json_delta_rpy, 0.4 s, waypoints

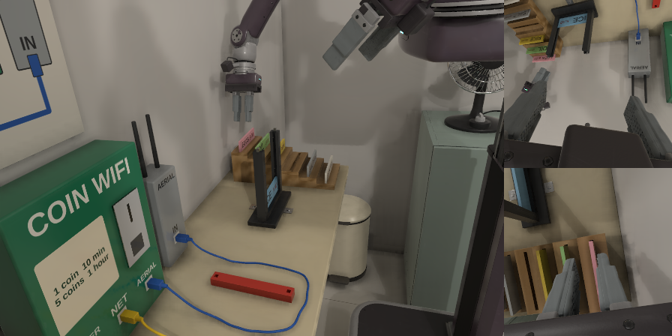R 556 -37 189, -1 34 -94, 100 -1 -1, 24. L 234 313 404, 61 -29 -73, 45 89 2, 94. Camera 200 915 483, 31 -86 -41, -95 -30 -7

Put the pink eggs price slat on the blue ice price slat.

{"right": {"position": {"x": 3.9, "y": 2.6, "z": -67.5}, "rotation": {"roll": -0.1, "pitch": -0.3, "yaw": -0.1}}, "left": {"position": {"x": -0.3, "y": 0.5, "z": -0.2}, "rotation": {"roll": 0.0, "pitch": 0.0, "yaw": 0.1}}}
